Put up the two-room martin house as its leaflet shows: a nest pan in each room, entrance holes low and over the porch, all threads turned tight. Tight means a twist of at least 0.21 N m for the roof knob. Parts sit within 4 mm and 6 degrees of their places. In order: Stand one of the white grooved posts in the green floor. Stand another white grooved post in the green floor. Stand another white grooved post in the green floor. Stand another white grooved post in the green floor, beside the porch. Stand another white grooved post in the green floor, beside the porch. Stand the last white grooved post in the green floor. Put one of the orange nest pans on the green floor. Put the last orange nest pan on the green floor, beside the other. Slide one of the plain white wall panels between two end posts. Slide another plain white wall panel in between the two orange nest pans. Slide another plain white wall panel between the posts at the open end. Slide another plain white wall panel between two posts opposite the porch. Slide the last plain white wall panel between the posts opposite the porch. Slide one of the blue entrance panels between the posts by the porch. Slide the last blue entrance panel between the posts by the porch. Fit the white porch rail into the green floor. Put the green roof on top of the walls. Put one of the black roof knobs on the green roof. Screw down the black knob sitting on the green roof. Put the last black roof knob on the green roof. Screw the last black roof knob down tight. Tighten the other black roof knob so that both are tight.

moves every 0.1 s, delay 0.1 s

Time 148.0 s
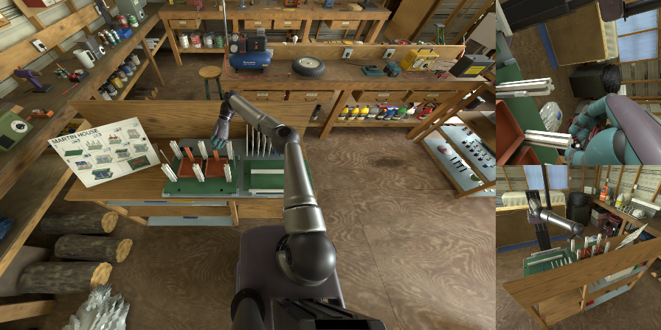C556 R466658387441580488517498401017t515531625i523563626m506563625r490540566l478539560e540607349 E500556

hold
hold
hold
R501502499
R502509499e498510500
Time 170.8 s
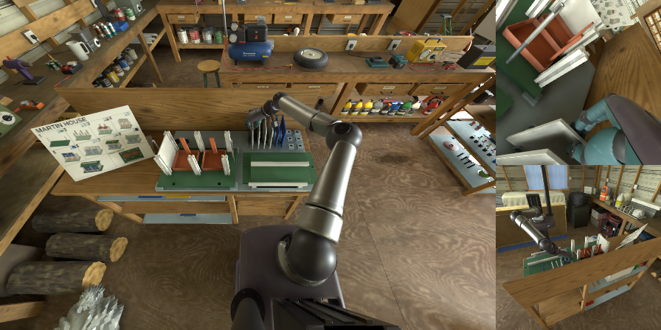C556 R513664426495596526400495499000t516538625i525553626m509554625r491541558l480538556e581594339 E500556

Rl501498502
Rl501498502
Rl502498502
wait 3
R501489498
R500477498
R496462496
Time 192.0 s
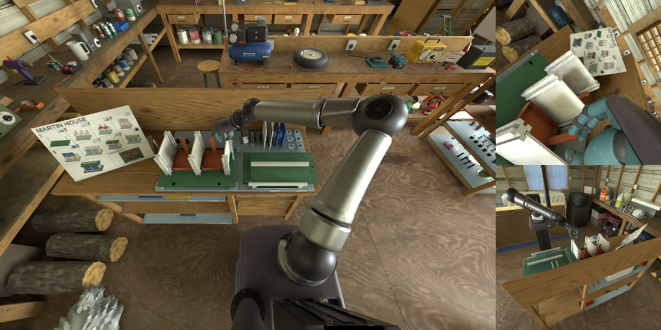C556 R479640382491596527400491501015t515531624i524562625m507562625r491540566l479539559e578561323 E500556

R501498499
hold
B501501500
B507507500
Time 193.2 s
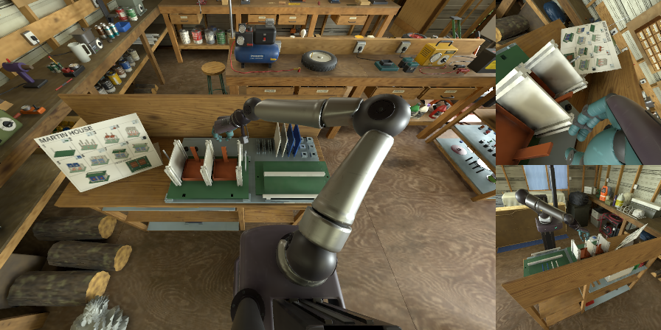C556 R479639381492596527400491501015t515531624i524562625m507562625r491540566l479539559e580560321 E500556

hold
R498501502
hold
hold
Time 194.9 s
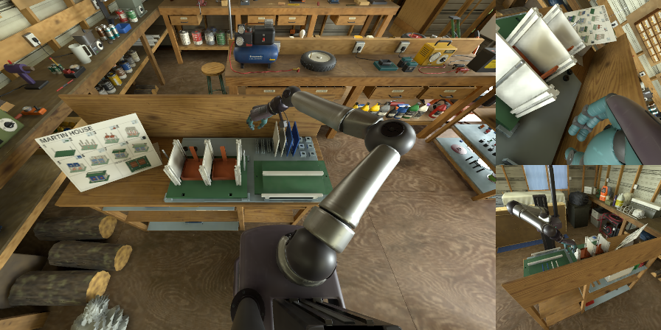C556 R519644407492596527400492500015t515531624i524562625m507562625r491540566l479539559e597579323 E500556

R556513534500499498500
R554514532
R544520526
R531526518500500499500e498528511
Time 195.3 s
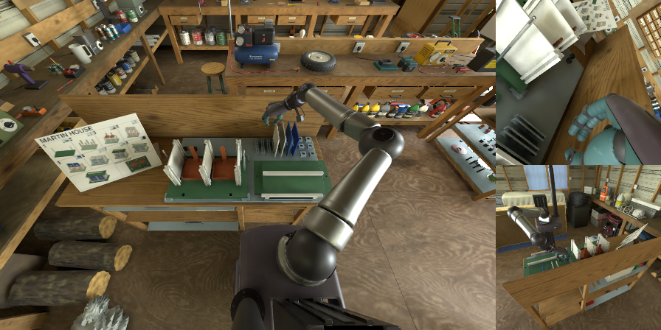C556 R539648419494596526400494499015t515531624i524562625m507562625r491540566l479539559e598588326 E500556

R517530509
R507529503
R502526500
R499521499
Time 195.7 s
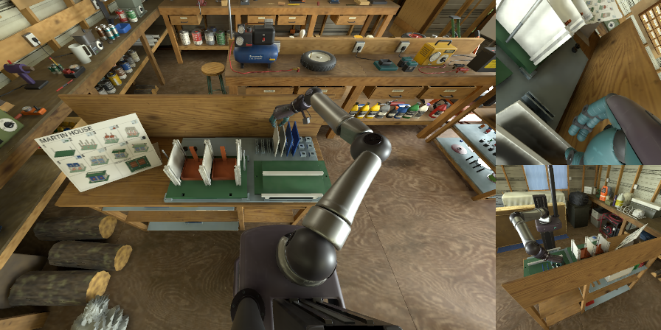C556 R547658423494596526400494499015t515531624i524562625m507562625r491540566l479539559e598596329 E500556

R499513499
R499506499
hold
hold
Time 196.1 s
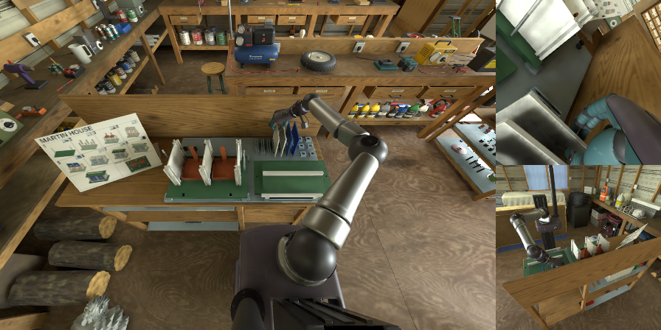C556 R547664424495596526400495499015t515531624i524562625m507562625r491540566l479539559e598599329 E500556

hold
Rt500504500i500496500m500495500
hold
Ri500496500m500495500
Rt500503500i500496500m500495500
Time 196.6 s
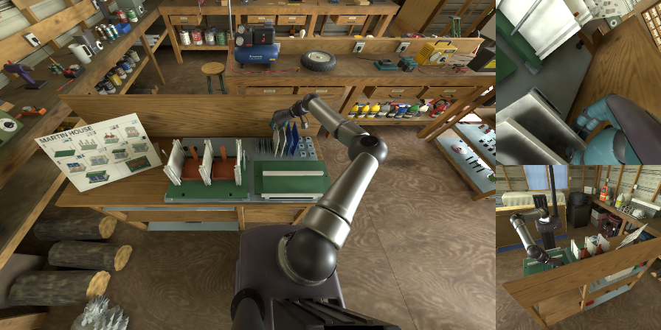C556 R547664424495596526400495499008t515535624i524558625m507557625r491540566l479539559e598599329 E500556

Rt500503500i500496500m500495500
Rt500503500i500496500m500495500
Rt500499500i500496500m500500499
Rt500505498i499499499m499497498
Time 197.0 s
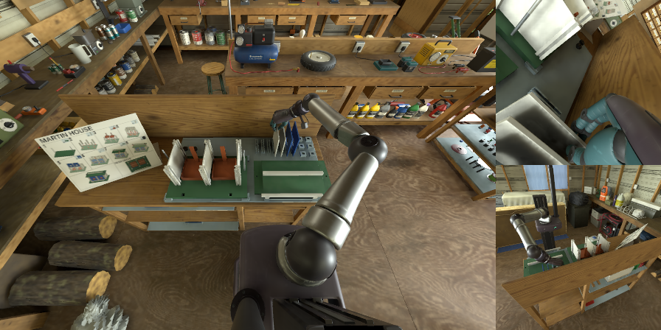C556 R547664424495596526400495499003t515535625i524554625m507554626r491540566l479539559e598599330 E500556

Rt501516494i498495497m499492496r500501498l500501498
Rt503526489i498490495m499488494r500500497l501500497
Rt503528488i498488495m499486493l501500497
Rt503526489r500500497l501501497
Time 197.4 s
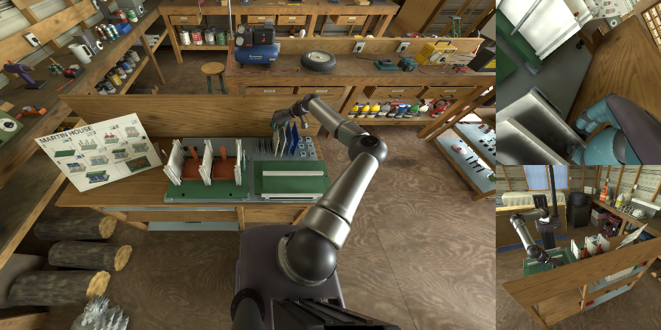C556 R547664424495596526400495499001t516538624i524553624m508553625r491540563l479539557e598599329 E500556

Rr500500497l500500497
Rt502526488l500500498
Rr499500497l500500498
hold
Rl502499503
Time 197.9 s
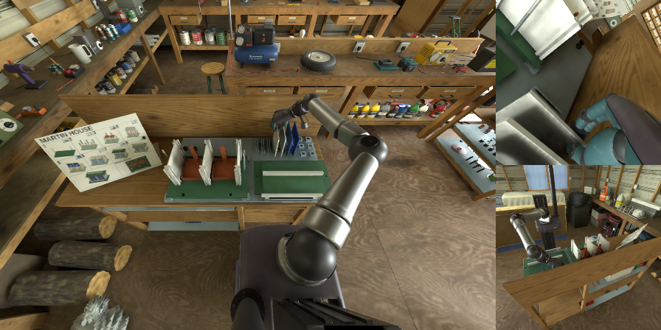C556 R547664424495596526400495499000t516538624i524553625m509553625r490540559l479539553e598599329 E500556

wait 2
Rl501499503
hold
Rl502499502
Rl502499502
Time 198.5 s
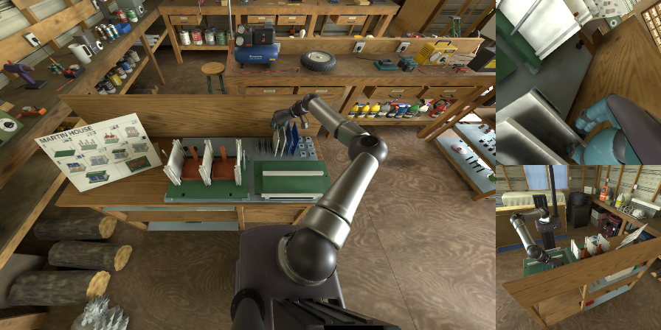C556 R547664424495596526400495499000t516538624i524553625m509553625r490540559l481537558e598599329 E500556

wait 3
R500488499
R499476499
R492462499500503500500
R483456499500506500500
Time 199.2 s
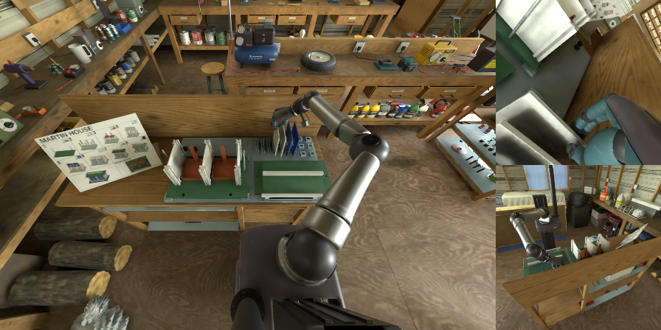C556 R547660424495596526400495499000t516538624i524553625m509553625r490540559l481536559e598597329 E500556

R469456499501513500500
R458459499501518500500
R450462498501522500500e482456494
R447464497501523500500
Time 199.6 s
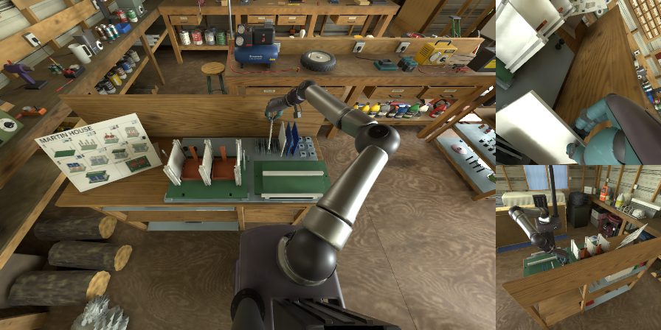C556 R536645424499596527401495515000t516538624i524553625m509553625r490540559l481536559e595586327 E500556

R446467495501523500500
R445470492502523500500
R444473488502523499500
R443476485501523499500
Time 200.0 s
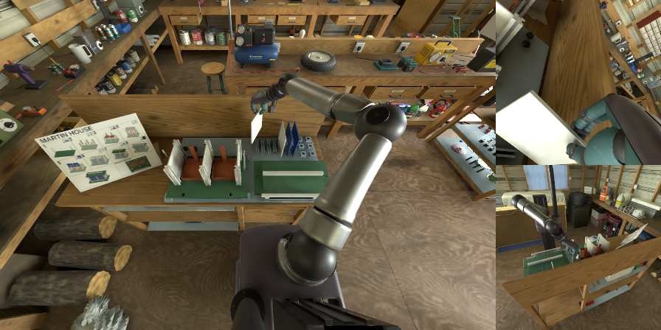C556 R518634423507596527409495542000t516538624i524553625m509553625r490540559l481536559e585568325 E500556

R442478484501523499500
R442479483501523500500
R443478483502523500500
R443478483502523500500
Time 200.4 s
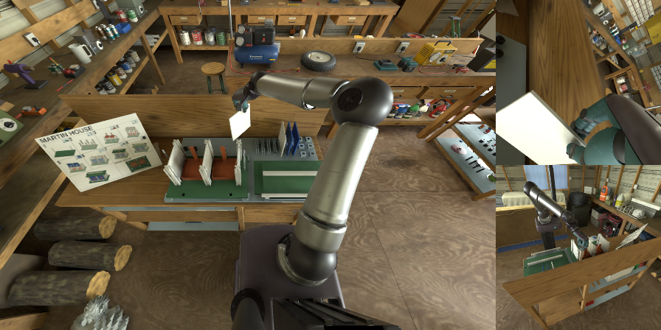C556 R498627418516596525424496565000t516538624i524553625m509553625r490540559l481536559e562550319 E500556

R443477483501523500500e430484480
R443477483501524499500e436493484
R444478483501524499500
R444479482501524499500
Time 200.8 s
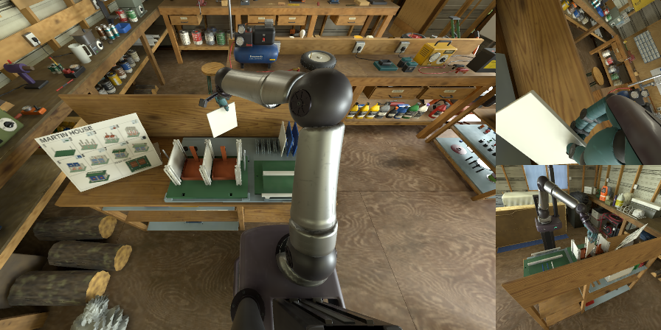C556 R481621413522595521442495581000t516538624i524553625m509553625r490540559l481536559e537543313 E500556

R444482480501523499500
R444486478501523499500
R444492474501523499500
R446497471501523499500
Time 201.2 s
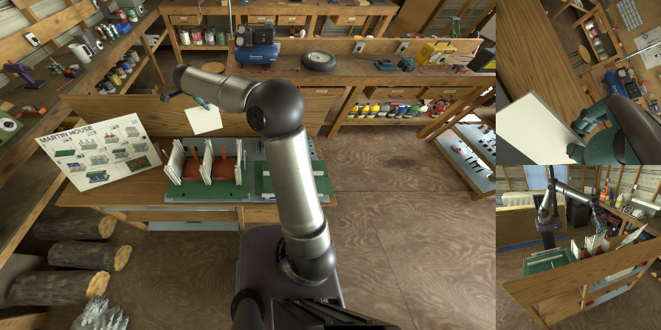C556 R459614406528595514470495595000t516538624i524553625m509553625r490540559l481536559e519546310 E500556

R451501469501522499500
R458504471500519499500
R471509478500513499500
R482512485500508499500
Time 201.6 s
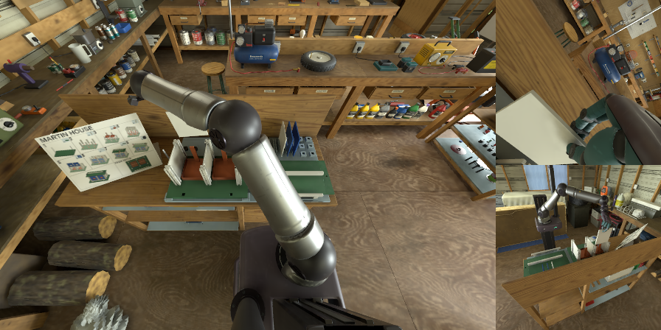C556 R443615396532595507494495600000t516538624i524553625m509553625r490540559l481536559e501554309 E500556

R493510493
R498505496
hold
hold
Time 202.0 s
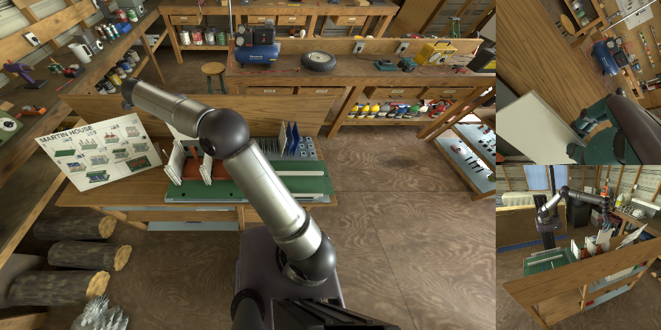C556 R439618393533594505499494600000t516538624i524553625m509553625r490540559l481536559e496559309 E500556

hold
hold
hold
R502499499
R503499499
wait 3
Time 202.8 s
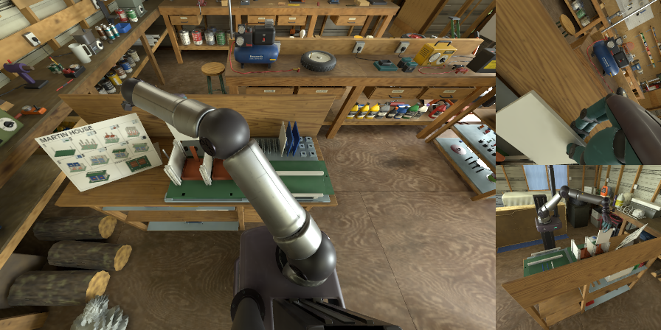C556 R439618393533594505499495600000t516538624i524553625m509553625r490540559l481536559e496559309 E500556

hold
R502502500500499500500
R503505501500498500500
R503508502
R502507500
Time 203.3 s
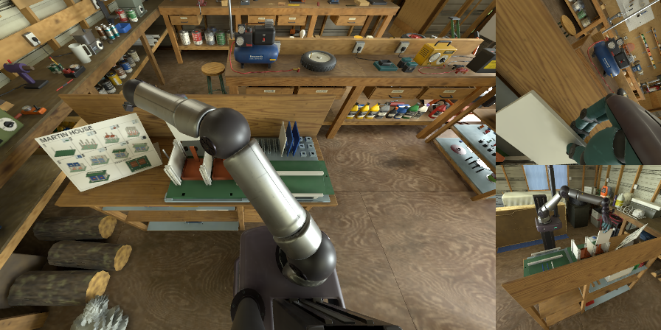C556 R440620394533594506498495600000t516538624i524553625m509553625r490540559l481536559e496559309 E500556

R500505499
R498503499
R500504499500500502500
R504506499500500504500
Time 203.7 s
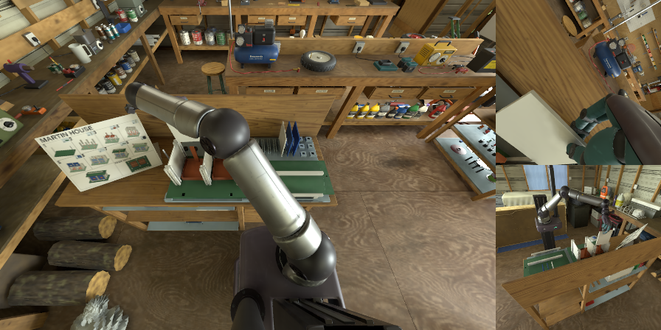C556 R439622394533594506497495600000t516538624i524553625m509553625r490540559l481536559e496559309 E500556

R509509498501500505500
R510510497501500505500
R507507498501500504500
hold
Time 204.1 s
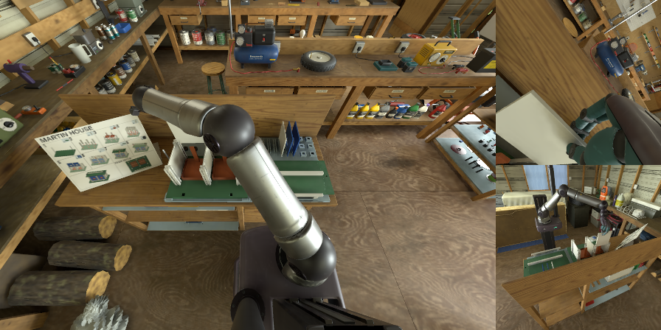C556 R441625394528596507498494600000t516538624i524553625m509553625r490540559l481536559e498557309 E500556

hold
hold
hold
R502510496501500501500e502500503
R503524495502499502500e501501502
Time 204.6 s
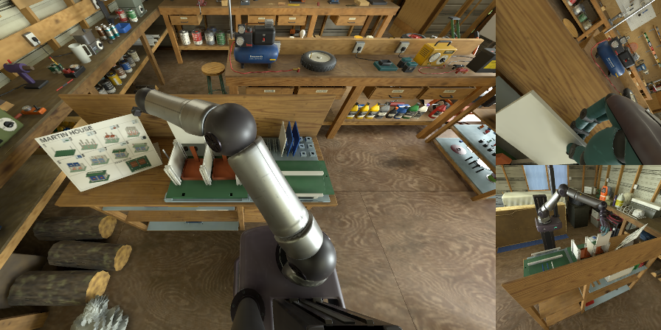C556 R441626394527596507498493600000t516538624i524553625m509553625r490540559l481536559e499556309 E500556

R503540495
R502548497501499502500
R501553498
R501553498
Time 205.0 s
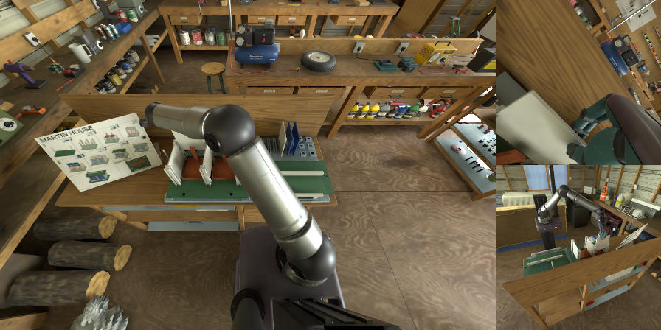C556 R442640393525597509497492600000t516538624i525553625m509553625r490540559l481536559e498557310 E500556

R502545499
R502535498
R501524499
R501517498
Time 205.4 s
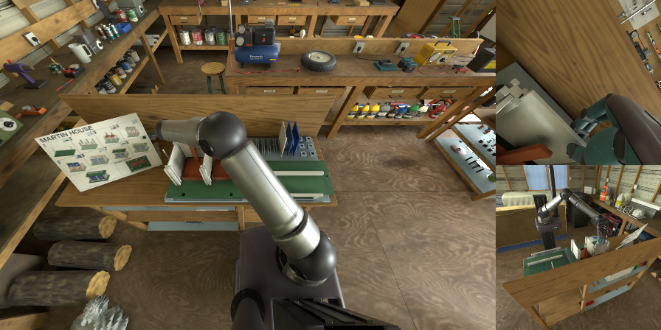C556 R442655393524597509497492600000t516538624i525553625m509553625r490540559l481536559e494563311 E500556

R501511499
hold
R501500499
hold
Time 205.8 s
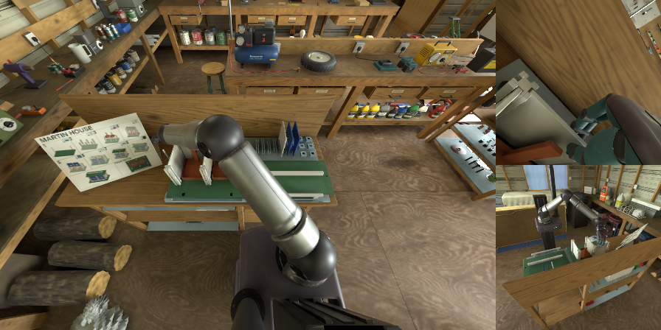C556 R442659393524597509497492600000t516538624i525553625m509553625r490540559l481536559e492565312 E500556

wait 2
Rt501520492i497491497m497490495l500499501
Rt500507498i499497499m499496499
Rt500499500i500501500m500501500l500501500
Rt500497500i501503500m501503500l500501499
Rt500496499i500505499m501505499
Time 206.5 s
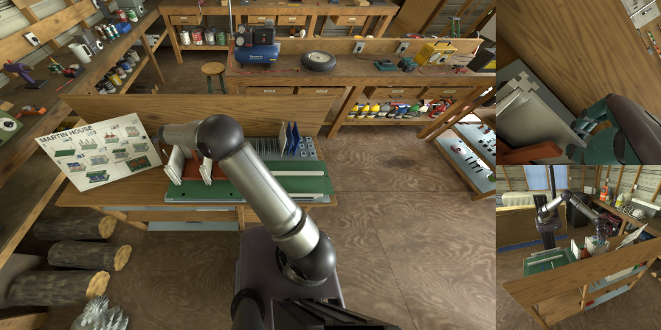C556 R442659393524597509497492600004t516536624i525555625m509554626r490540558l480536559e492565312 E500556

Rt499494500i500507500m500509499r500500502l500501500
Rt499497500i499505500m498507499r500501505
Rt499499501m497503501l500502500
R501498499m498500500r500500504
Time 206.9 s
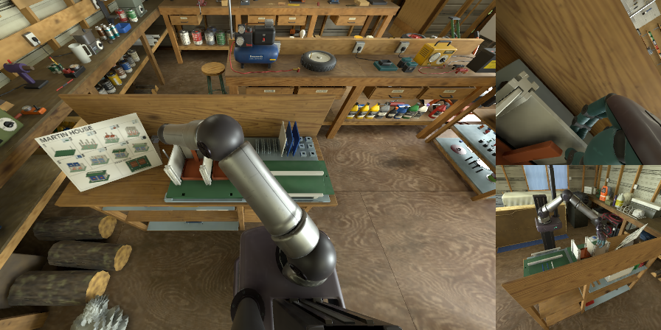C556 R442659393524597509497492600016t515531624i524561625m508563625r490541562l479537559e493565312 E500556

R501489499m499499500r500499503l500501500
R503478499r500500502l500501501
R510468501500499500500r500500502
R519466503499497499500
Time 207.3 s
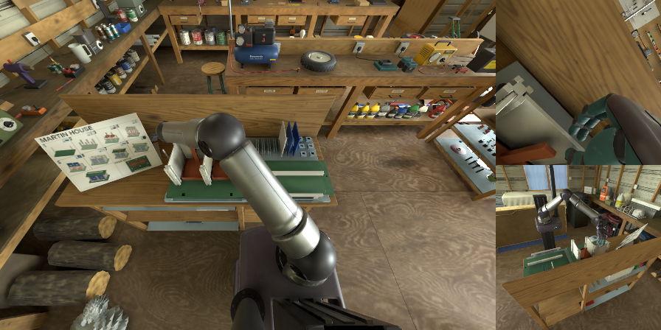C556 R442655393524597509497492600015t515531625i524561625m507562625r490540565l479539559e493564312 E500556

R533471508496491498500
R544480512493485497500e542475509
R553488514492481496500e549477512
R555492515492479497500
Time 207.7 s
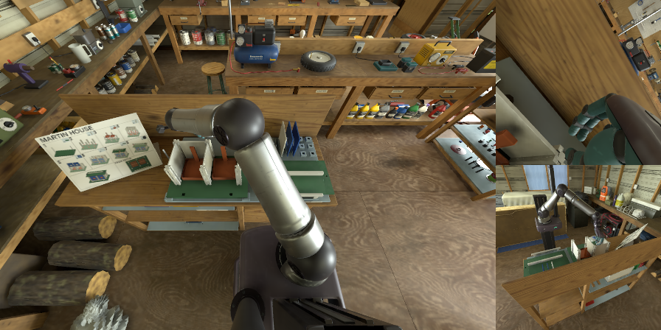C556 R451646395526596507488496599015t515531625i524561625m507562625r490540566l478539560e503555312 E500556

R556495514493479498500
R557498514493478498500
R558500514493478499500
R559502515494478499500
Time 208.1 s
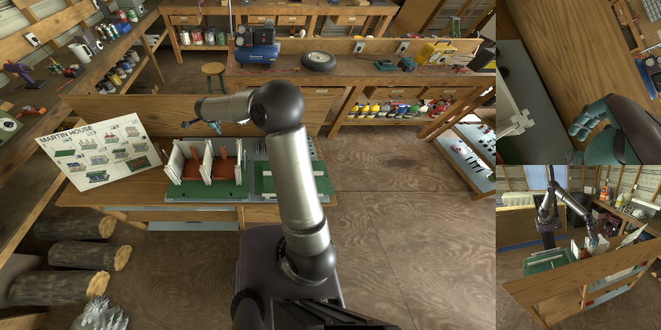C556 R470645401528596505463505593015t515531625i524561625m507562625r490540566l478539560e521549315 E500556

R560502515495478500500
R560503515497477501500
R561503515498477502500
R561504515499477502500e577520514
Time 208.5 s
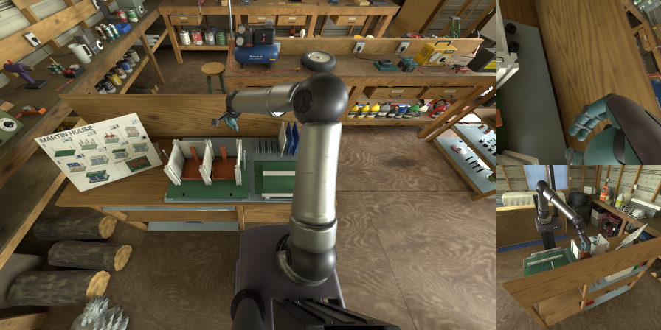C556 R490646406527596506440512579015t515531625i524561625m507562625r490540566l478539560e541549320 E500556

R562504515500477502500
R561503515502477503500
R561503514503477503500
R561503514505478504500
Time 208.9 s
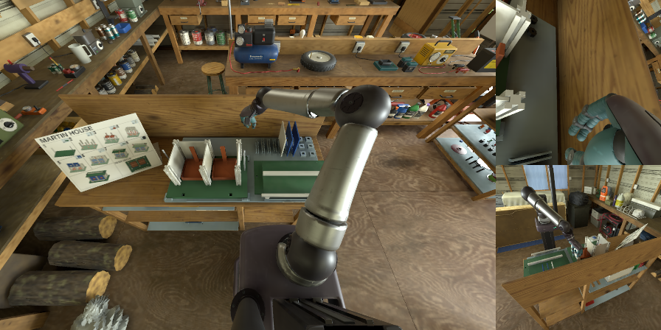C556 R513648412521597514418509557015t515531625i524561625m507562625r490540566l478539560e567556324 E500556

R560503513506478504500
R559504513507478504500
R558504513508478503500
R557504513508479503500
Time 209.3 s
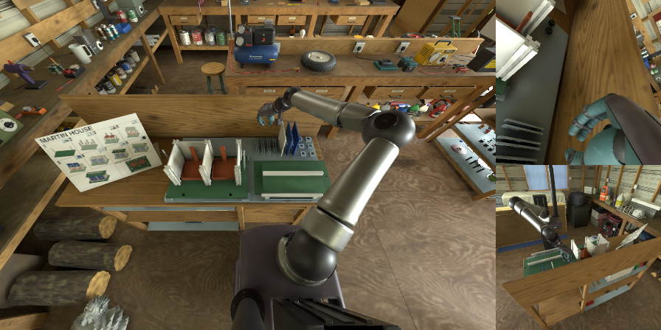C556 R533649418511596525406502534015t515531625i524561625m507562625r490540566l478539560e590571323 E500556

R556504512509480503500e536551495
R552506511509480503500
R541513508509482502500
R527522505508484501500
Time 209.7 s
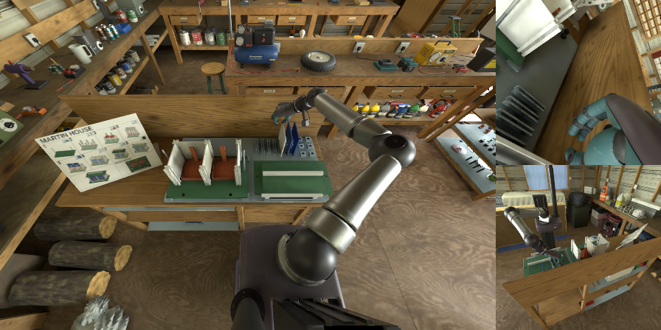C556 R549650422502593536401497513015t515531625i524561625m507562625r490540566l478539560e604589320 E500556

R513527502505490500500
R505528501503495500500
R501525500
R499522499
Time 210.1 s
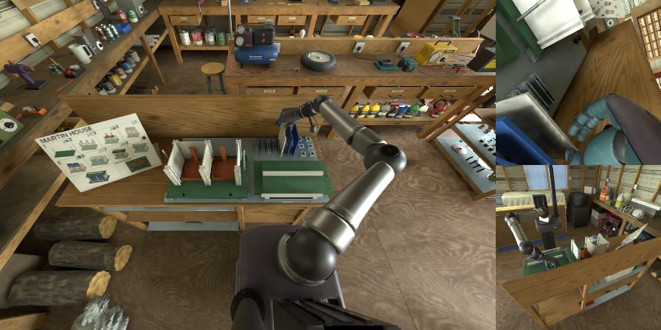C556 R556659424495591542400495498015t515531625i524561625m507562625r490540566l478539560e607600321 E500556

R499514499
hold
hold
hold
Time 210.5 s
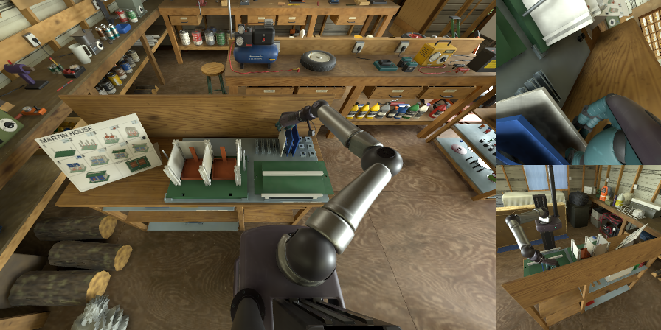C556 R556665424495590542400495498015t515531625i524561625m507562625r490540566l478539560e607603321 E500556

hold
hold
R499499499
hold
R498499499
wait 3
Rt500506500i500497501m500495501
hold
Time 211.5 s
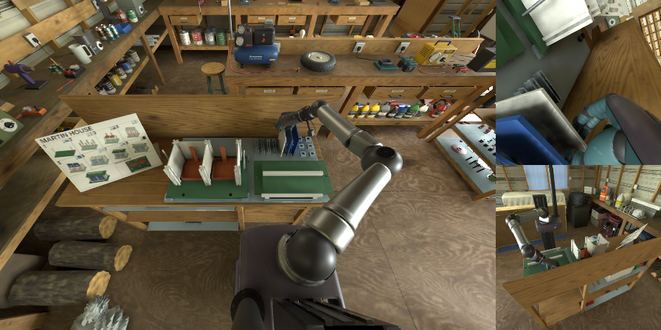C556 R556665424495590542400495498015t515532625i524561625m507562625r490540566l478539560e607603322 E500556

Rt500506500i500495500m500494500
Rt500505499i500494499m500493499
Rt500506500i500494500m500493500
Rt500501499i500495500m499499499
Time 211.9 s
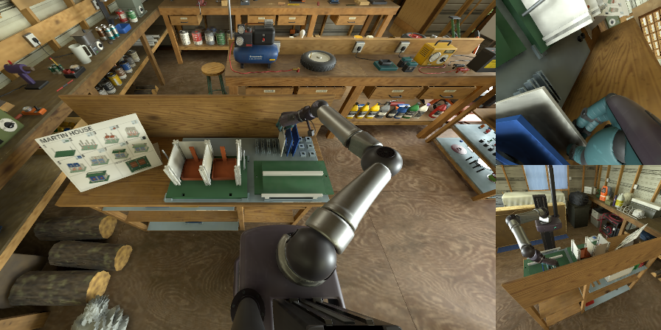C556 R556665424495590542400495498003t515537625i524556625m507555626r490540566l478539560e607603322 E500556

Rt501512496i499497498m499495497r500500499l500500499
R500500499t503523491i498493496m499490494r500500497l501500497
Rt504530486i497489494m499486492
Ri497488494r500500497l501501497
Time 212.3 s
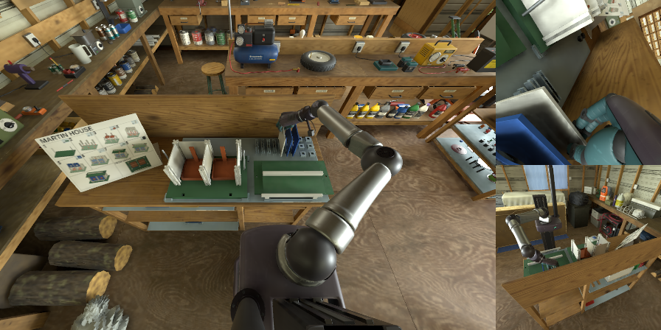C556 R556665424495590542400495498001t515539625i524555625m507554626r490540564l479539558e607603322 E500556

Ri497487494m497485492r500500497
Ri497487495r500500497l501500498
Rr500500497l500500498
hold
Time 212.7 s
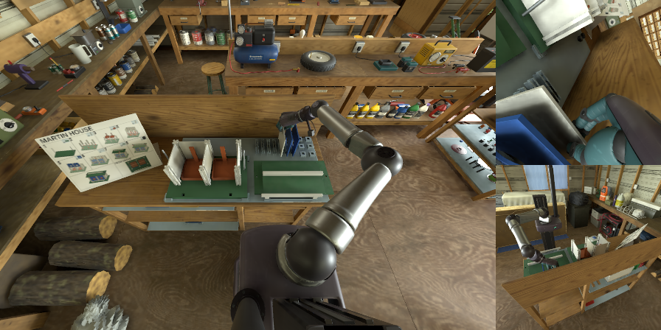C556 R556665424495590542400495498000t516539624i525554625m509554626r490540560l479540555e607603322 E500556

Rr500501498l501499502
Rm496487493
hold
Rl502499502
Rl502498502
hold
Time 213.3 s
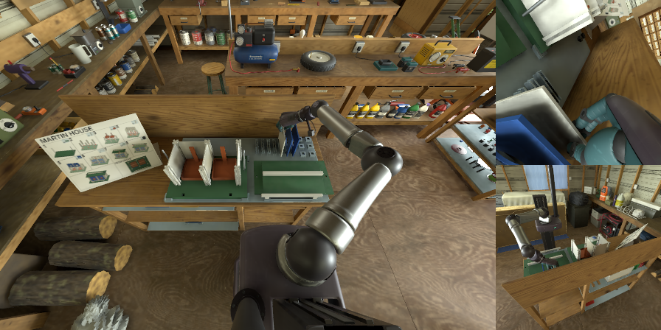C556 R556665424495590542400495498000t515539624i525554625m507555626r490541559l480538557e607603322 E500556

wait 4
R500488499
R499476499
R494463498500503500500
R487457496500507500500
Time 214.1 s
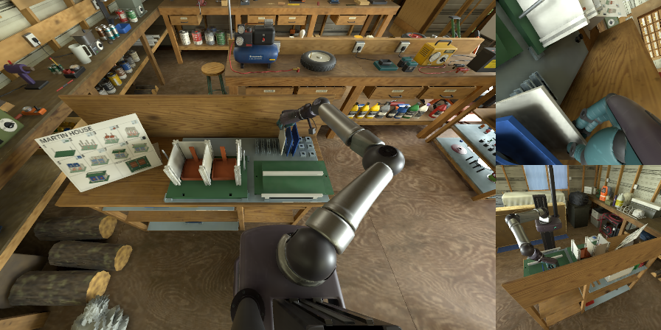C556 R556660424495590543400495498000t515539624i525554625m507555626r490541559l481537558e607601321 E500556

R477457495500513500500e497465491
R469461495501518500500e492457490
R464465494501521500500e485450491
R462465494501523500500
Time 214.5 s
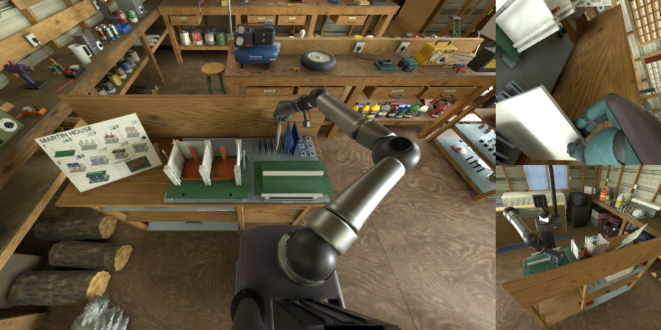C556 R550647423501590543401495511000t515539624i525554625m507555626r490541559l481537558e606589318 E500556

R462465493501523500500
R462466493502523500500
R462467493501523499500
R461468492501523499500
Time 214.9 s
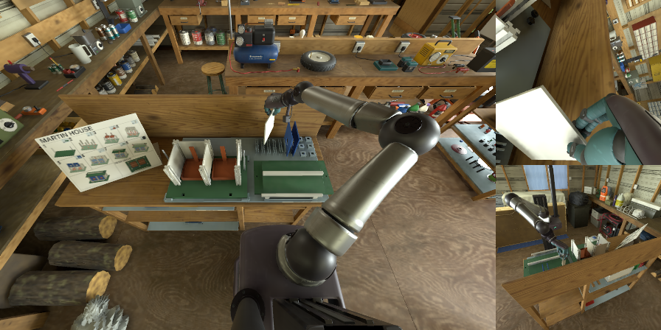C556 R536635421514590542409495541000t515539624i525554625m507555626r490541559l481537558e595567315 E500556

R460469491501523499500
R459471489502523500500
R459472487502524500500
R458474485501524500500
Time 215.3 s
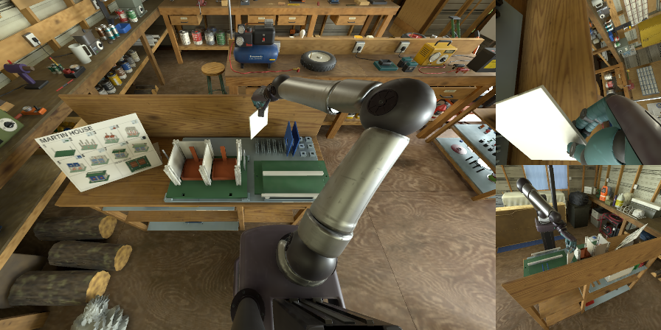C556 R522625418526589537423496564000t515539624i525554625m507555626r490541559l481537558e570546311 E500556

R458476483501524499500
R458479481501523499500e440487482
R459483479501524499500
R459487478501524499500
